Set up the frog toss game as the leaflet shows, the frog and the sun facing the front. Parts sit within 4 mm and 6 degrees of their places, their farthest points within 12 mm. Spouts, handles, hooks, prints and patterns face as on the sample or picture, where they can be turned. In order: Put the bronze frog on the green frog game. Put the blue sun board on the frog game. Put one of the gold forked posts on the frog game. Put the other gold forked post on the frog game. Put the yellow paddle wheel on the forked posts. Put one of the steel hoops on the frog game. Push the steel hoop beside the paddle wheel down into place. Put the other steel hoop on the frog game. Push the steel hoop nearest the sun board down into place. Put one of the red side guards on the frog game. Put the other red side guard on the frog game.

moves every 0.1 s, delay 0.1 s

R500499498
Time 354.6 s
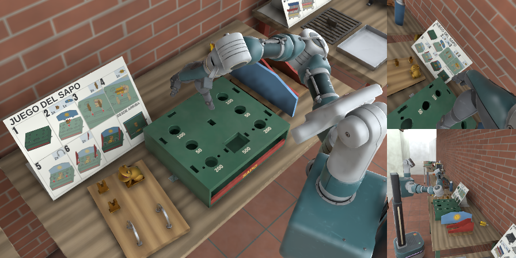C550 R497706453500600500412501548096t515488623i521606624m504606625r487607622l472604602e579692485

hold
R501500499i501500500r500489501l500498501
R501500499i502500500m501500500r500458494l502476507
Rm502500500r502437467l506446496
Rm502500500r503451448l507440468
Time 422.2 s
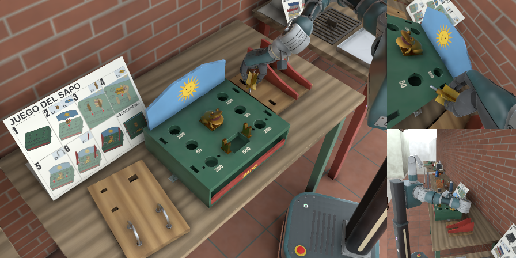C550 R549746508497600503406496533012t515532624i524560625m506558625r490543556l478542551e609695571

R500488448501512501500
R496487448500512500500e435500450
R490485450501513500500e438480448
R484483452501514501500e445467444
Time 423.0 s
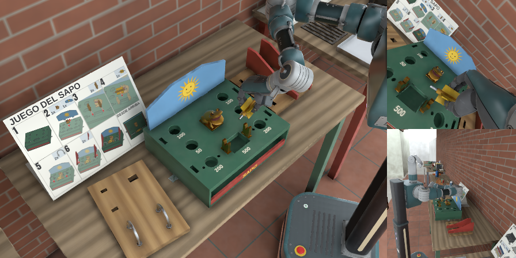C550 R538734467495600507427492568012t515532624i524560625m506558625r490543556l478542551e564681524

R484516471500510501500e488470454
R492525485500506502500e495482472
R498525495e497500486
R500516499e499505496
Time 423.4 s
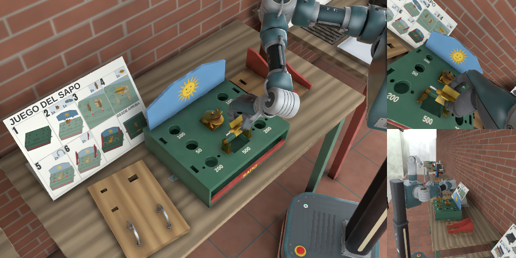C550 R532742457495599509437490577012t515532624i524560625m506558625r490543556l478542551e560673510

R501508500
hold
R501499499
hold
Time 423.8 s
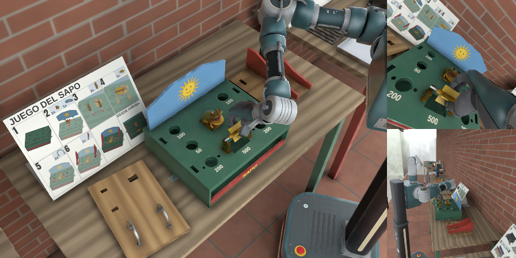C550 R531745457495600508437490577012t515532624i524560625m506558625r490543556l478542551e560674510

hold
hold
R501500500
hold
R501500500
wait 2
R501500499
R501501499
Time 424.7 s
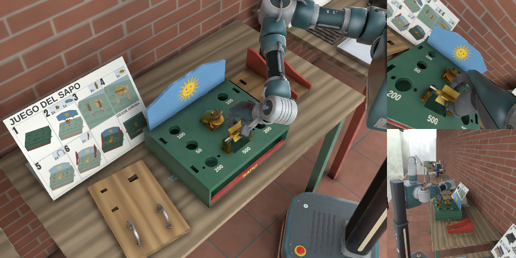C550 R532745457495600508437490577012t515532624i524560625m506558625r490543556l478542551e560674510

R501503500500499500500
R501504500
R501504500
R501504499
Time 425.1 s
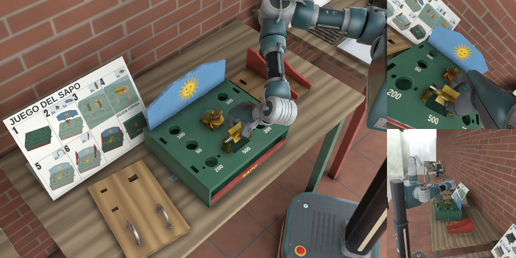C550 R532747457495600508437490577012t515532624i524560625m506558625r490543556l478542551e560675510

R501504499
R501504499
R501504499
R501505499e499508501
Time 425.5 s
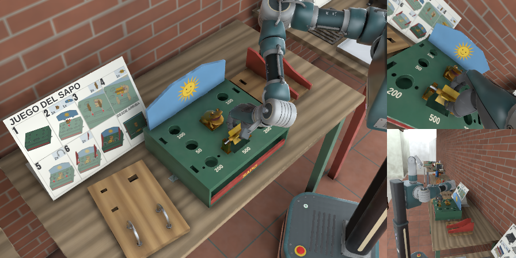C550 R532749457495600508437490577012t515532624i524560625m506558625r490543556l478542551e560677510

R501505499e500510501
R501505499
R501504499
R501502499
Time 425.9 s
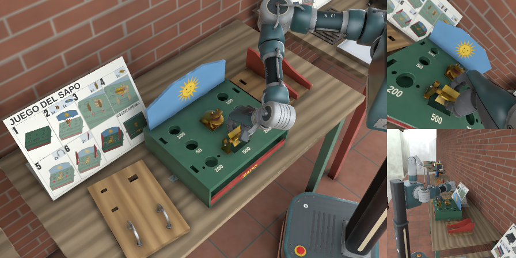C550 R532751457495600508437490577012t515532624i524560625m506558625r490543556l478542551e560680510

R501503499
R501499499
hold
hold
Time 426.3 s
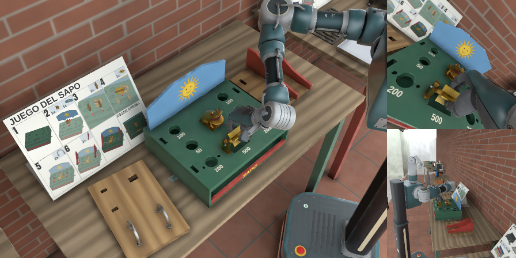C550 R532751457495600508437490577012t515532624i524560625m506558625r490543556l478542551e560680510

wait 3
Rt501505499i500495499m500498500
R501499498t500502500i500498500m500499500
Rt500499500i500501500m500501500
R501499499t500499500
Rt500498499i499501499m500502499
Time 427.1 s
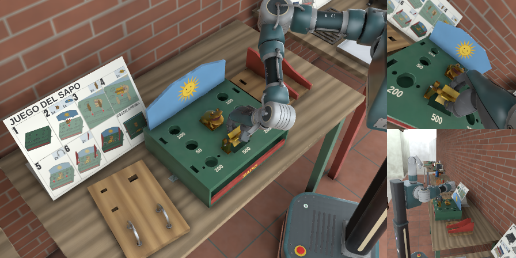C550 R532751457495600508437490577016t515530625i524562625m506560625r490543556l478542551e560680510

R501499499t500498500i500502500m500503500
Rt500495500i500506500m500507500r500499501l500499501
Rt500490500i500511500m500513500r500497503
Rt500488500i500512500m500514500r500498506l501498505
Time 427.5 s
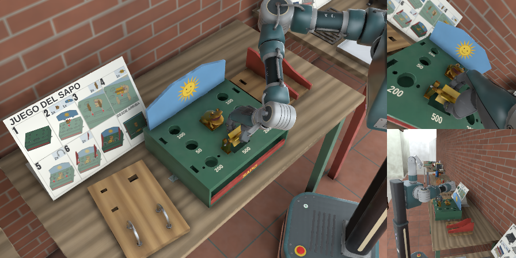C550 R532751457495600508437490577029t515524624i524568625m506568625r490541557l478541552e560680510

Rt500492500r500499504l501499504
Ri500504500r500500503
Rr500500502l500500502
R501497499t500498500i500502500m500502500r500500502
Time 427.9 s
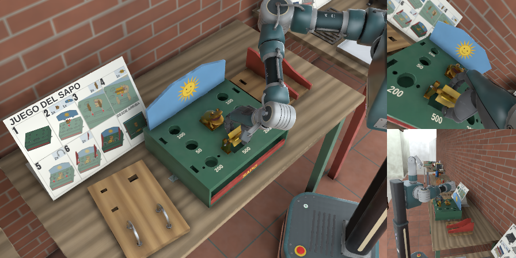C550 R532751457495600508437490577045t515517624i524577625m506577625r490540562l478540556e560680510

R501490499t500493500i500508500m500507500r500500502l500500502
R499482499t500489500i500511500m500511500r500500502
R493473498499498500500r500500502l501500502e502478502
R485470497499495499500r500500502e504466501
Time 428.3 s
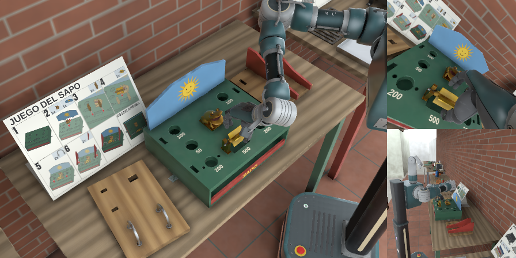C550 R530744457495600507436491576065t515507625i524587625m506587625r490540565l478539558e560674511

R473477494498492498500e504474502
R467486493497490497500l500500501e502491502
R471492494497492497500e501498503
R481496496497495499500
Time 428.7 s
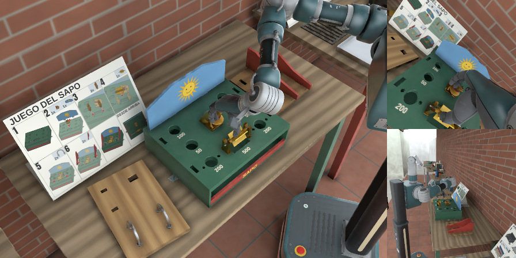C550 R518737454498600503427496568068t515505624i524588625m506588625r490540566l479539560e561667511

R492498497499497500500
hold
hold
hold
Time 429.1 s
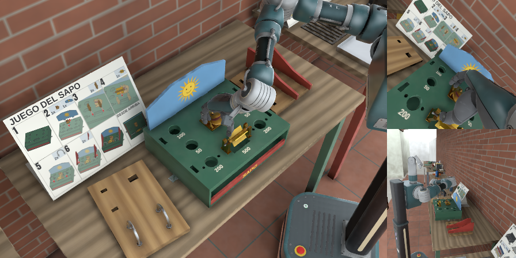C550 R515736454498600502425497566068t515505624i524588625m506588625r490540566l479539560e561667511

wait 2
B500502499
B500507497
B500515493
B501522490
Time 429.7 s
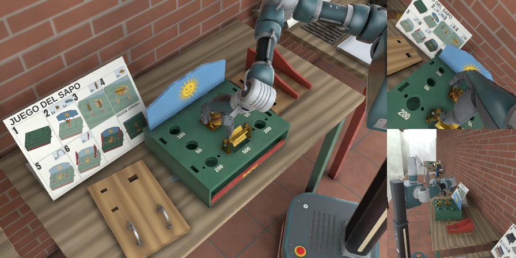C550 R515736453498600502425497566068t515505624i524588625m506588625r490540566l479539560e561667509

R500500497500500500500 B501528488
B501534485
B501540482
B502545479
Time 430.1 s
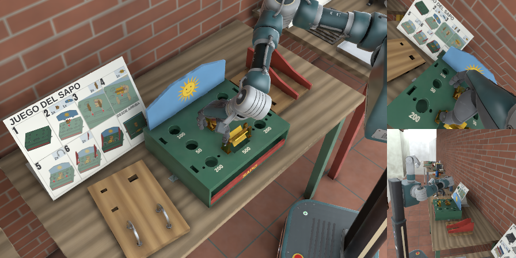C550 R511736446498600502428497569068t515505624i524588625m506588625r490540566l479539560e559668500

B502550478
B502554476
B502558474
B502561473
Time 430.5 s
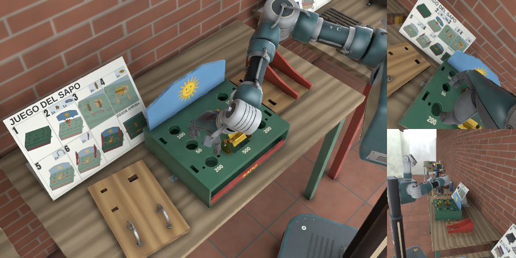C550 R504736434498600502433497574068t515505624i524588625m506588625r490540566l479539560e555668484

B503563472
B503565471
B503566470
B503566470
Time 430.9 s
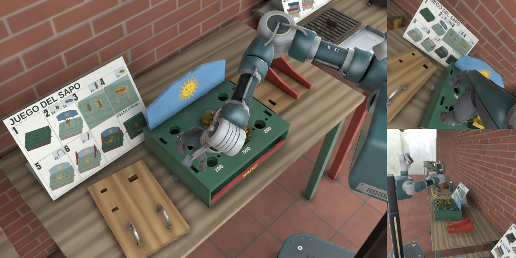C550 R494736420498600502440497580068t515505624i524588625m506588625r490540566l479539560e549668465

B503566470
B503565471
B502563472
B502560473
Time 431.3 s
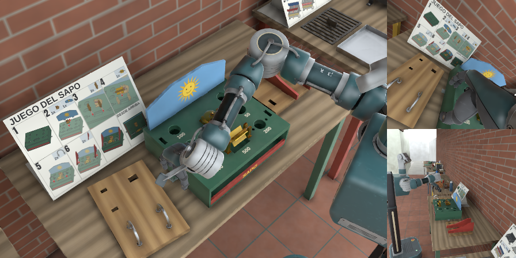C550 R482736407499600503447497585068t515505624i524588625m506588625r490540566l479539560e542668447

B502557474
B502553476
B502549478
B502544480
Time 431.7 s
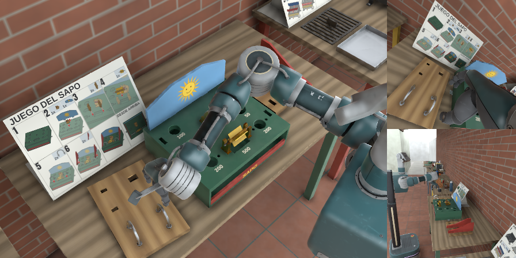C550 R471736396499600503454497589068t515505624i524588625m506588625r490540566l479539560e534668432

B501539482
B501533485
B501527488
B501520491
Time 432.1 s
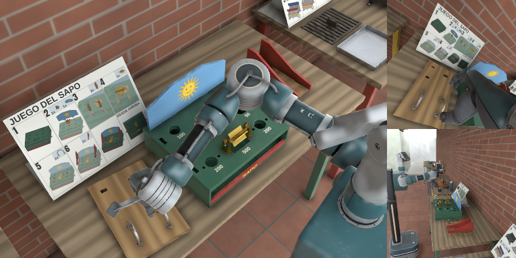C550 R464736390499600503458497591068t515505624i524588625m506588625r490540566l479539560e529668423

B500513494
B500506497
hold
R502499500
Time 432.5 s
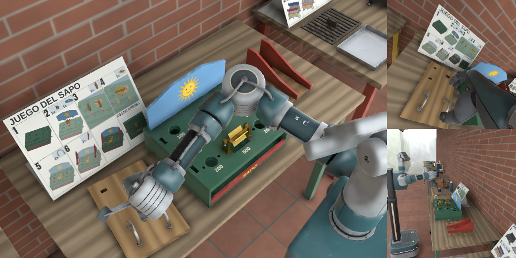C550 R461736388499600503460497592068t515505624i524588625m506588625r490540566l479539560e527668421

hold
hold
hold
R496506499500499500500
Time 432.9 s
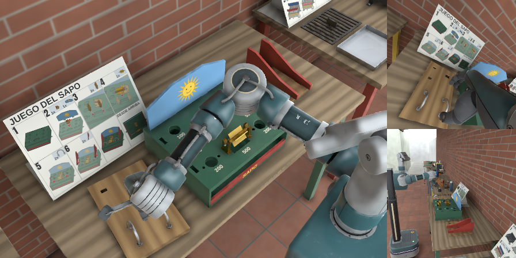C550 R462736388499600503460497592068t515505624i524588625m506588625r490540566l479539560e527667421

R492514499499498500500
R489526498499497499500
R488534498499496499500e495535499
R491539499499497500500
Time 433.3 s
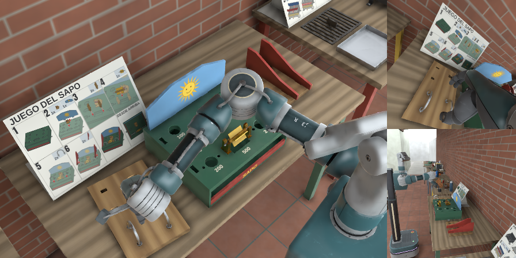C550 R458744388500600502457499590068t515505624i524588625m506588625r490540566l479539560e525676420

R495538500499499500500
R499530499e503545501
R500521498
R501511500
